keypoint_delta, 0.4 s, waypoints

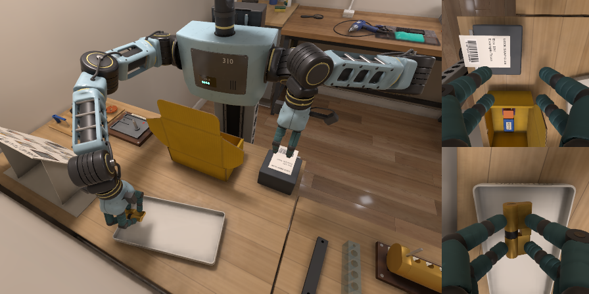R -276 565 257, 0 100 0, 21 0 98, 18, tips 19 -16 129, 19 18 130, -19 18 130, -19 -16 129. L 165 423 390, 0 100 0, -44 0 -90, 51, tips 19 34 131, 19 -34 131, -19 -34 131, -19 34 131. Base. Camera 647, -2 74 67, 100 3 0

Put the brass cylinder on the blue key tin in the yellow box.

R522409557503500516499500487t500513496i500476489m500475488r500522490 L500500501497499495501500503t500500500i500500500m500500500r500500500 B500500500
